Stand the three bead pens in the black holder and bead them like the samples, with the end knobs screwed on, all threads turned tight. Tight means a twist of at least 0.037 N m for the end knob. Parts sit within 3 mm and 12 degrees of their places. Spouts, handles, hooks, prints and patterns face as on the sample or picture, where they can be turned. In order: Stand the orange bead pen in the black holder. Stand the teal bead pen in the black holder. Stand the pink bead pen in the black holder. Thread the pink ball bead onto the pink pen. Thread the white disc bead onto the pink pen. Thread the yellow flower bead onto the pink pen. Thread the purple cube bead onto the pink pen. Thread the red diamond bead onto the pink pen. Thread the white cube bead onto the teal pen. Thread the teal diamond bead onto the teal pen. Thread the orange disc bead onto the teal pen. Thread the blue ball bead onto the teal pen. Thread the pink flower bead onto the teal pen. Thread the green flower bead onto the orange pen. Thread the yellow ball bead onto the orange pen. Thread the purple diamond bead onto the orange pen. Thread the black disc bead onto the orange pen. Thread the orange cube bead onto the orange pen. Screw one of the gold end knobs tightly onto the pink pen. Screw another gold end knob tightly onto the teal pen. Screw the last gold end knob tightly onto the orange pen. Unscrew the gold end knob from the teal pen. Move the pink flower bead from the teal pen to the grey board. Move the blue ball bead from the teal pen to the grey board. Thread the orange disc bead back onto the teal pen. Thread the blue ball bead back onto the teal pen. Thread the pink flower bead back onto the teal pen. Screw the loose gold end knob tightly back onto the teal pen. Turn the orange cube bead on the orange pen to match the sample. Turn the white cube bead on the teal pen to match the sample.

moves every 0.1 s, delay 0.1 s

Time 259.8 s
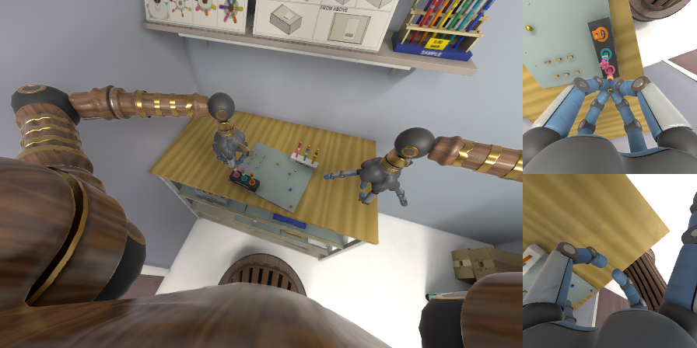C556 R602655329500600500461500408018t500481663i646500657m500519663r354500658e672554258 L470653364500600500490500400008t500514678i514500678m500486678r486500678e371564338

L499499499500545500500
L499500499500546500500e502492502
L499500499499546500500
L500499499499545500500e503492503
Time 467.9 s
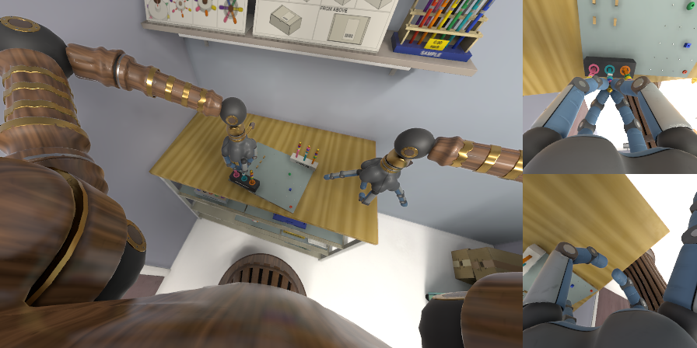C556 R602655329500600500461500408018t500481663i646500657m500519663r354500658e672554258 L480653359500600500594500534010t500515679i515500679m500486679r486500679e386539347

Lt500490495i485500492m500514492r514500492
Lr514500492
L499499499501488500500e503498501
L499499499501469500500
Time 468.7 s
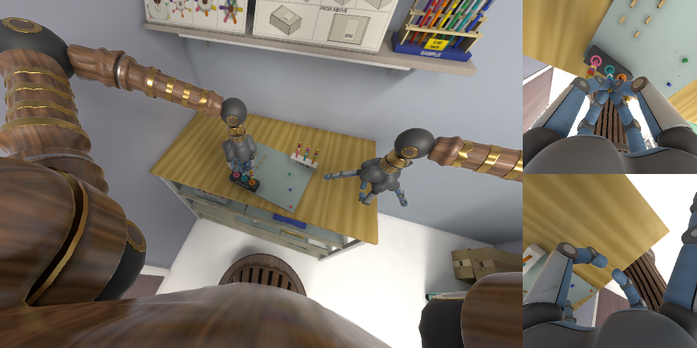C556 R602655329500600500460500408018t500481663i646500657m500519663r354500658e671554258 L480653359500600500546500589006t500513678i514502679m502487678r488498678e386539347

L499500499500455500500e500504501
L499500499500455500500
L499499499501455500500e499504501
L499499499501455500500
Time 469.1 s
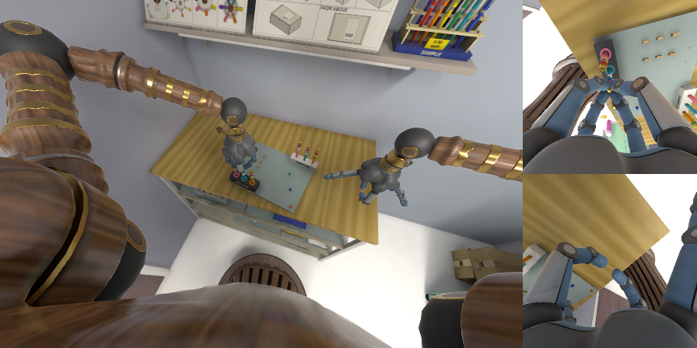C556 R602655329500600500461500408018t500481663i646500657m500519663r354500658e672554258 L480653359500600501478499597007t500514678i514500679m500487678r488500678e385540347

L499500498500454500500e499503501
L499500499500453499500
L500499499500453500500e499504501
L499499499500453500500
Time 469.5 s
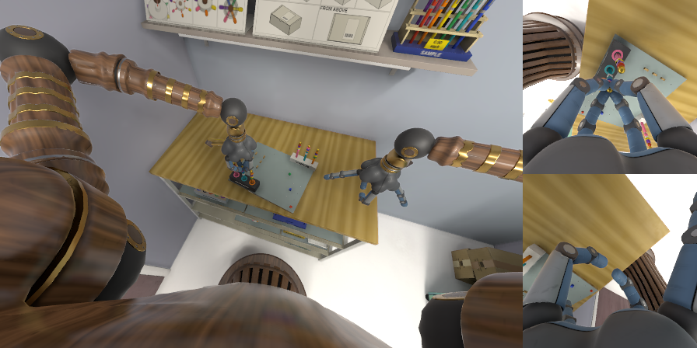C556 R602655329500600500461500408018t500481663i646500657m500519663r354500658e672554258 L480653358500600500419500558007t500514678i514500679m500487678r488500678e385542347

L499499499501453500500e500505501
L500500499500454500500m498512493r512503493
L500500499500454500500e501506502
L499500499500453500500
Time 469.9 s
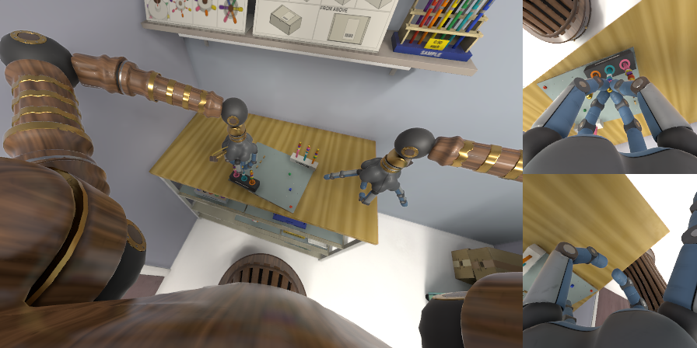C556 R602655329500600500461500408018t500481663i646500657m500519663r354500658e672554258 L480653359499600500401499490007t500514678i514500679m500487678r487500678e384545347

L499499499501453500500e500505501
L499499499501453500500
L499499499500453499500e500506500
L499500499500453499500
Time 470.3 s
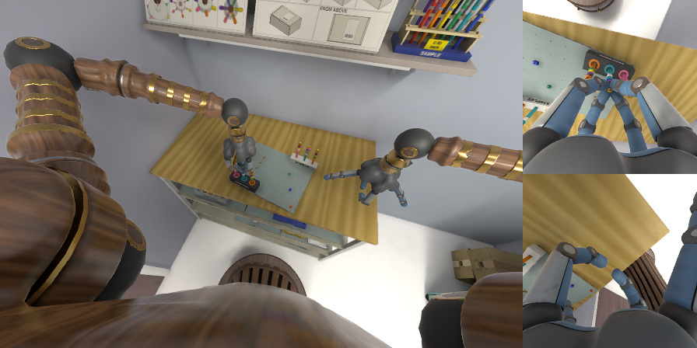C556 R602655329500600500460500408018t500481663i646500657m500519663r354500658e671554258 L480653359499600500433499426007t500514678i513500678m499487678r487501678e383547347

L499500499500453500500e498507500
L499500499500453500500
L500499499501453500500e500506501
L500499499501453500500
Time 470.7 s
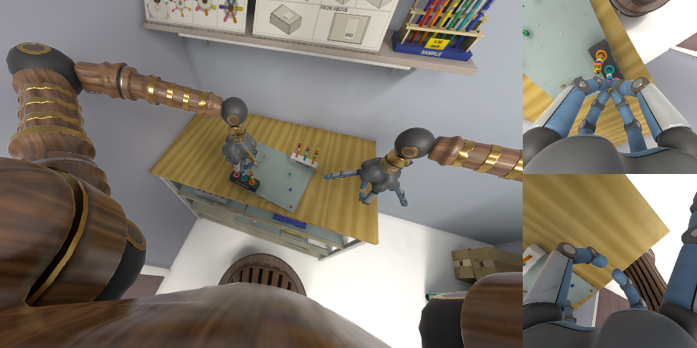C556 R602655329500600500461500408018t500481663i646500657m500519663r354500658e672554258 L480653359499600500500500400007t500514678i513499678m499487678r487501678e382549347

L499499499500454499500e498506499
L499500499500454499500t500491495m500512494r513501493
L499499499500453500500e499507500
L499499499500453500500
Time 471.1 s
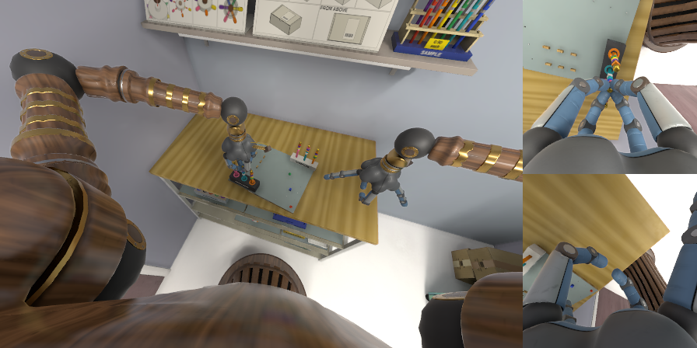C556 R602655329500600500461500408018t500481663i646500657m500519663r354500658e672554258 L480653359500600499566500425007t500514678i513499678m499487678r487501679e381552346

L499500499501453500500e499508500
L499500499501456500500
L499499499500473500500e499505500
hold
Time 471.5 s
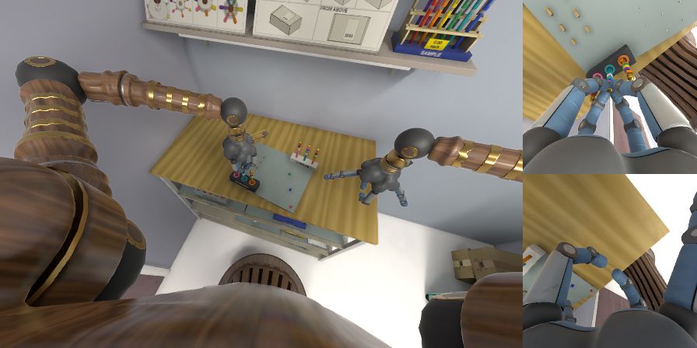C556 R602655329500600500460500408018t500481663i646500657m500519663r354500658e672554258 L480653359500600499597500476007t500514678i513499678m499487678r487501679e380555346

hold
L500500499
Lt500493496i490500494m500509495r510501494
Lt500498499i497500498m500503498r503500498
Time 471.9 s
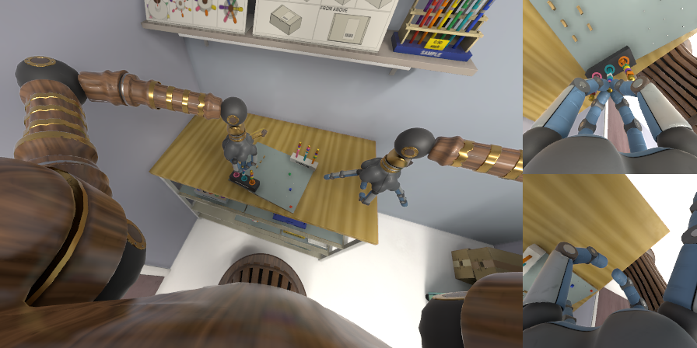C556 R602655329500600500461500408018t500481663i646500657m500519663r354500658e671554258 L480653359500600499597500476007t500514678i514500678m499487679r487500679e380555346

Lt500501500i501500500m500499500r499500500
Lt500501500i501500500m500499500r499500500
Lt500502500i502500500m500498500r498500500
Lt500502500i502500500m500498500r498500500
Lt500503500i503500500m500497500r497500500
Lt500501500i502500500
L499499499501503500500t500501500m500498500r498500500
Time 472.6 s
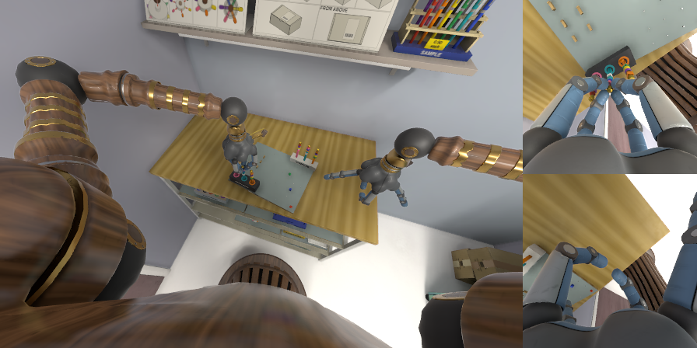C556 R602655329500600500460500408018t500481663i646500657m500519663r354500658e672554258 L480653359500600499597500476015t500518679i517500679m499483679r483500679e380555346

L499499499500520500500e501497501
L499499499500539500500e504492502
L500499499500546500500
L500500499500547500500
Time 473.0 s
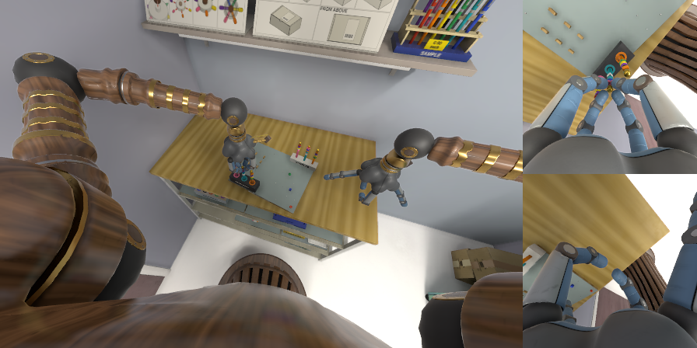C556 R602656329500600500460500408018t500481663i646500657m500519663r354500658e672554258 L480654359500600500574500433016t500518679i518500679m499482679r482500679e381553346

L499500499500547500500e502494501
L499499499500548500500
L499499499500548500500m501499500e503493501
L499500499500547500500
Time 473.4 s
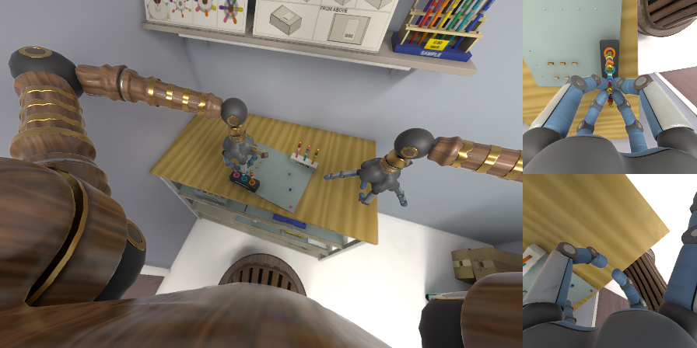C556 R602655329500600500461500408018t500481663i646500657m500519663r354500658e672554258 L480653359500600500509500400016t500518679i518500679m500482679r482500679e382549347

L499500499500547501500e503495502
L499499499500547501500
L500499499500546500500e502494501
L499499499500545500500
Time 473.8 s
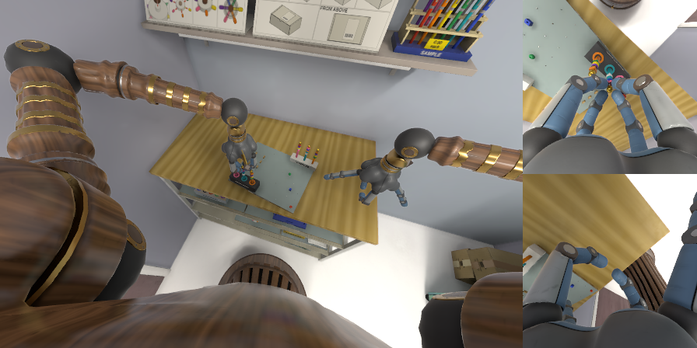C556 R602655329500600500461500408018t500481663i646500657m500519663r354500658e671554258 L480653359500600501441501420017t500518679i518500679m500481679r482500679e383547347

L499499499500545500500e503495501
L499500499500545500500
L499500499500545501500e504496502
L499499499500545501500
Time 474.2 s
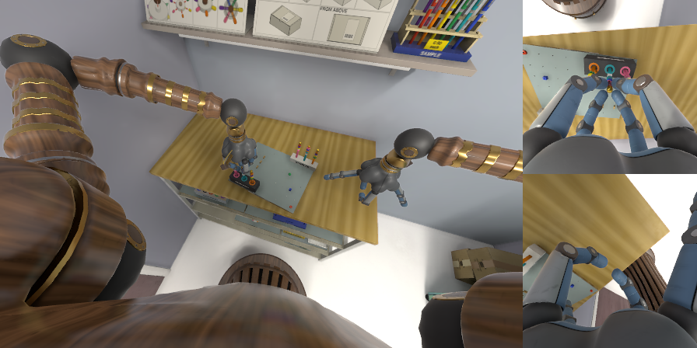C556 R602655329500600500460500408018t500481663i646500657m500519663r354500658e672554258 L480654359500600501403500477017t500518679i518500679m500481679r482500679e384545347

L500499499500546500500e503495501
L500499499500546500500
L499499499500545500500e504496501
L499500499500545500500
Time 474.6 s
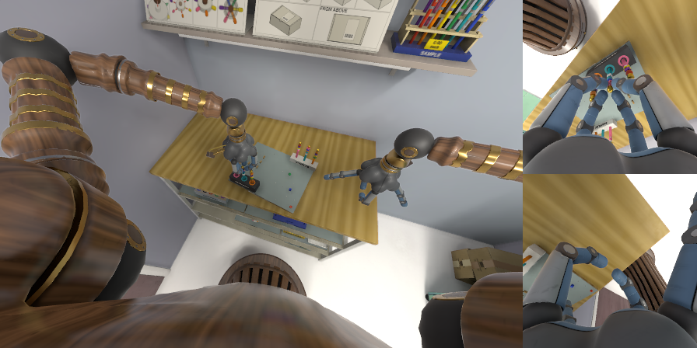C556 R602655329500600500460500408018t500481663i646500657m500519663r354500658e672554258 L480653358500600501411500546017t500518679i518500679m500481679r482500679e384542347

L499500499500545500500e503498501
L499499499500545500500
L499499499500546500500e503497501
L499500499500546500500
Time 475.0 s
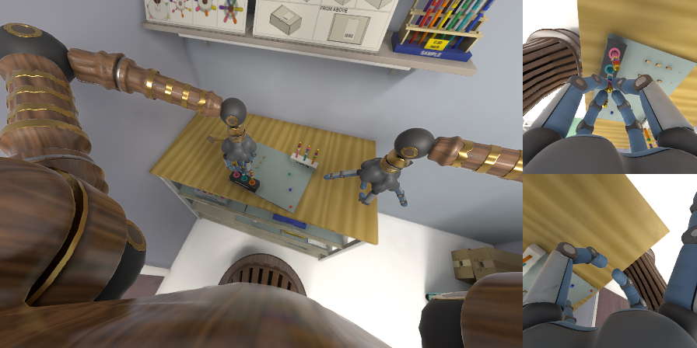C556 R602655329500600500461500408018t500481663i646500657m500519663r354500658e672554258 L480653358500600500463500593017t500518679i518500679m500481679r482500679e385540347

L499499499501545500500e503498501
L499499499500545500500
L499499499500545500500e504497501
L499500499500545500500
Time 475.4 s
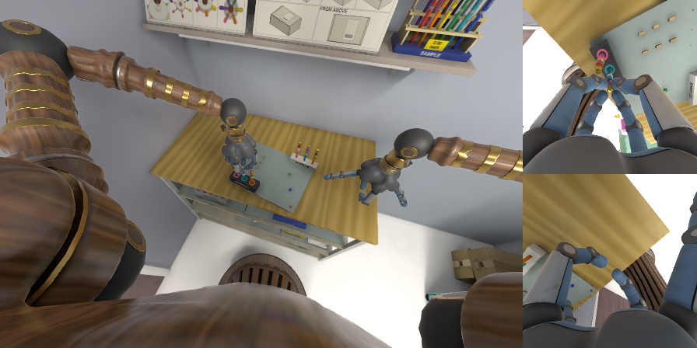C556 R602655329500600500460500408018t500481663i646500657m500519663r354500658e672554258 L480653358500600500531500595017t500518679i518500679m500481679r482500679e386539347

L499499499500545500500e503498501
L499499500500545500500
L499499500500543500500e503498501
L500500499500533500500
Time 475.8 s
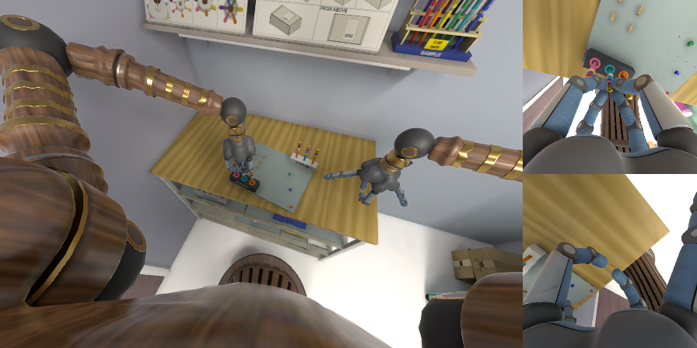C556 R602655329500600500461500408018t500481663i646500657m500519663r354500658e672554258 L480653359500600500585500553017t500518679i518500679m500481679r482500679e386537347

L500500499500522500500t500496500i496500500m500504500r504500500
L499500499500513500500t500495500i495500500m500505500r505500500
L499499499500501499500t500495500r505500500
L499499499500479499500t500499499i499500499m500501499r502500499e500500500
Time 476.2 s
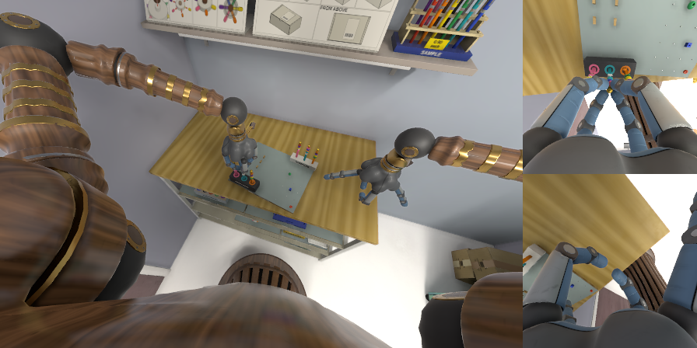C556 R602655329500600500461500408018t500481663i646500657m500519663r354500658e671554258 L480653359500600500594500535010t500514679i515500679m500484679r485500679e386538347

L499500499500462500500t500497498i495500497m500505497r505500497
L499500499500456500500t500496497i493500495m499507495r507500495
L499499499500454500500i493500496m499507496e501504501
L499499499501454500500m499506497r506500497
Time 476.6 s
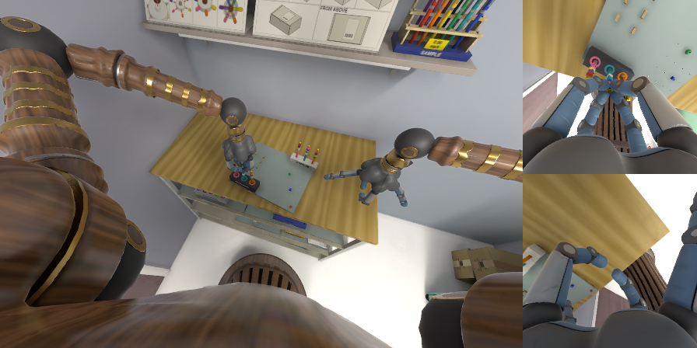C556 R602655329500600500460500408018t500481663i646500657m500519663r354500658e672554258 L480653359501600500554500584008t500513678i514500678m500486678r486500678e386539347

L499499499501455500500m500505498e501503501
L499499499500455500500
L499499499500455499500e499504500
L499500499500455499500
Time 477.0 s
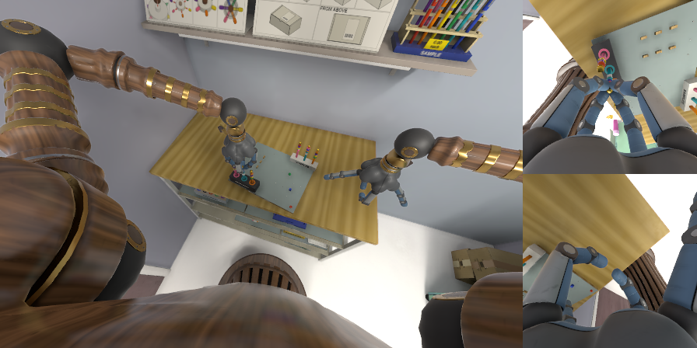C556 R602655329499600500460500408018t500481663i646500657m500519663r354500658e671554258 L480653359501600501487499599008t500513678i514500678m500486678r486500678e385540347

L499500499500454500500e500503501
L500500499500454500500
L500499499500455500500e501505502
L499499499500455500500
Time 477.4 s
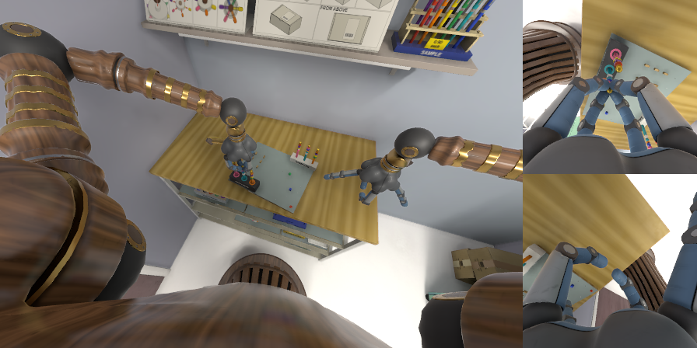C556 R602655329500600500461500408018t500481663i646500657m500519663r354500658e671554258 L480653359500600501425500567008t500513678i514500678m500486678r486500678e384541347

L499500499500455500500e499505501
L499500499500455500500
L500499499500455500500i494499497r506501496e499505501
L500499499500455499500
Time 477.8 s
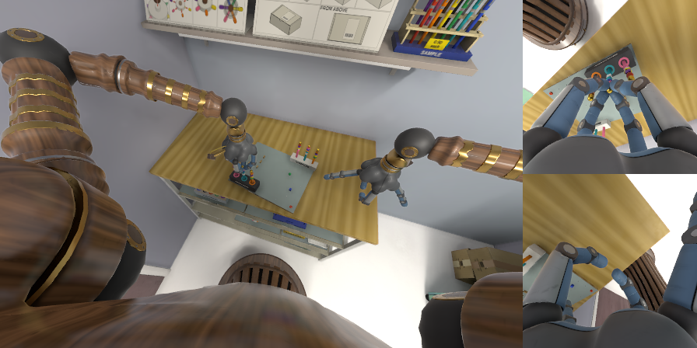C556 R602655329500600500461500408018t500481663i646500657m500519663r354500658e672554258 L480653359500600501400500503008t500513678i514500678m500486678r486500678e384543347

L500500499500455499500e500505501
L499500499500455500500
L499499499500454500500e500505501
L499499499500453500500
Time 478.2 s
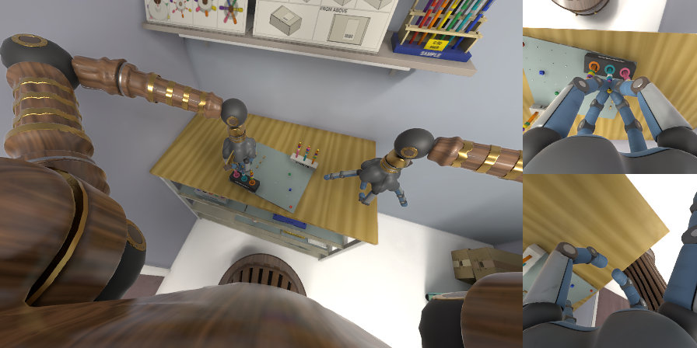C556 R602655329499600500460500408018t500481663i646500657m500519663r354500658e672554258 L480653359500600501422500437008t500513678i514500678m500486678r486500678e383546347

L499499499500453500500e500506501
L499500499500453500500
L499500499500453500500e500507501
L499500499501453499500
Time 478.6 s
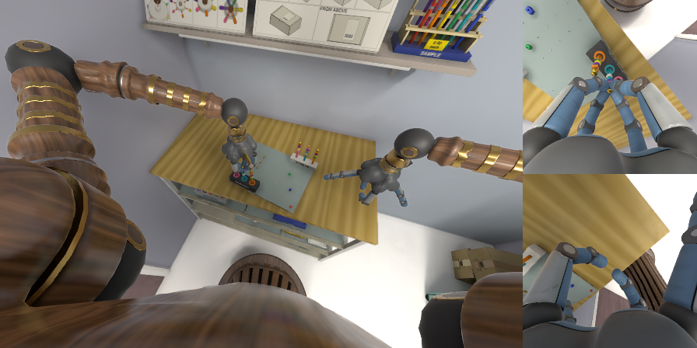C556 R602655329500600500461500408018t500481663i646500657m500519663r354500658e672554258 L480654359499600500484500401008t500513678i514500678m500486678r486500678e383548347

L499499499501453499500e498507499
L499499499500453500500
L500499499500453500500m500506497r505501498e500507501
L500499499500453499500
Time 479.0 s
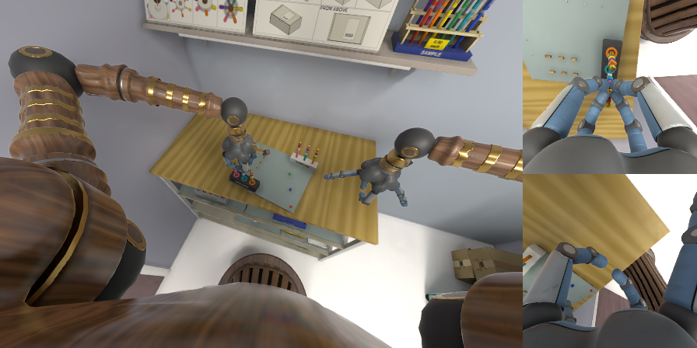C556 R602655329500600500461500408018t500481663i646500657m500519663r354500658e672554258 L480653359499600500555500416008t500513678i514500678m500486678r486500678e382551347

L499500499500453499500e497507499
L498500499500453500500
L499499499500459500500
L500500499500477500500e501503501
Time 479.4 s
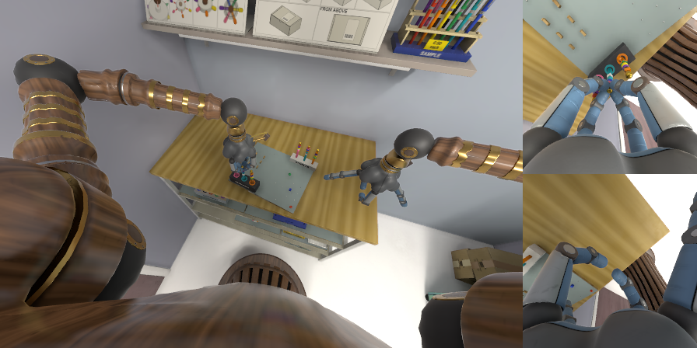C556 R602655329500600500460500408018t500481663i646500657m500519663r354500658e672554258 L480654359500600499596500471008t500513678i514500678m500486678r486500678e380555346

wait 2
Li495500497m500505497
L499499499t500498499i498500499m500502499r502500499
Lt500501500i501500500m500499500r499500500
hold
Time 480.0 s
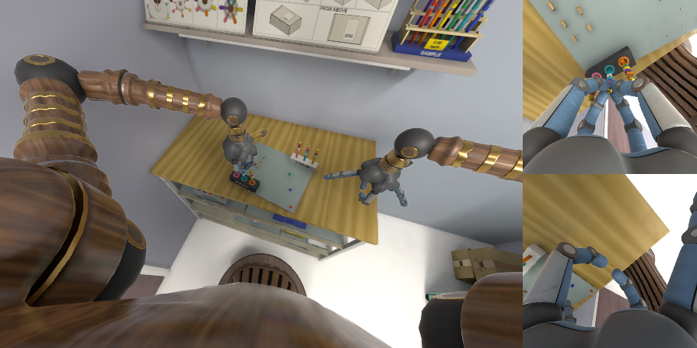C556 R602655329500600500461500408018t500481663i646500657m500519663r354500658e672554258 L480653359500600499597500476010t500514678i515500678m500485678r485500679e381554346

Lt500502500i502500500m500498500r498500500
Lt500502500i502500500m500498500r498500500
hold
Lt500502500r498500500
Li501500500m500499500
L499499499500514500500i501500500
L499499499500533500500
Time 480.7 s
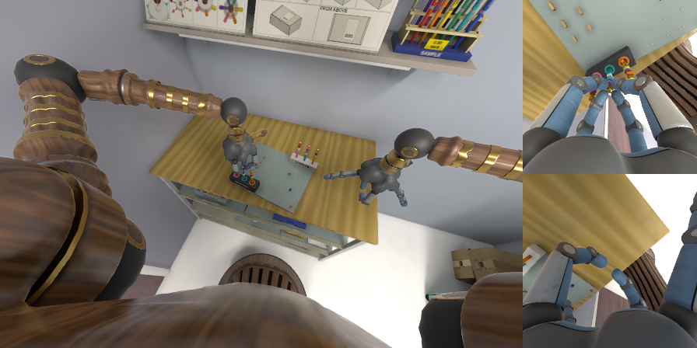C556 R602655329500600500461500408018t500481663i646500657m500519663r354500658e672554258 L480653359500600499596500473015t500517678i517500678m500483678r483500678e381554346

L499499499500543500500t500501501i501500501e504493502
L499500499500546500500m500499501
L500500499500547500500r499500500e504494502
L500500499500548500500
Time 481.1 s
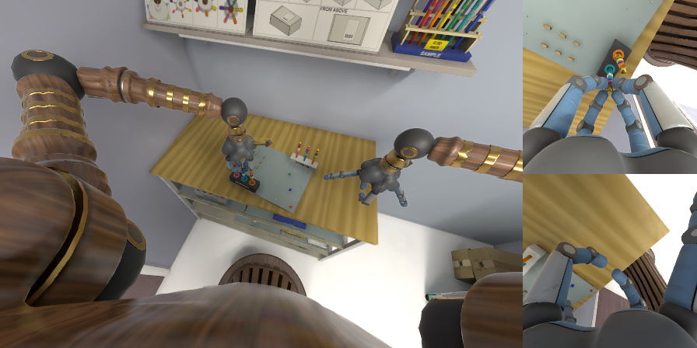C556 R602655329500600500460500408018t500481663i646500657m500519663r354500658e672554258 L480654359499600500559500419017t500518679i518500679m500482679r482500678e382551347

L499499499500548500500e502494501
L499499499500547500500
L499499499500547500500e502494501
L499499499500547500500
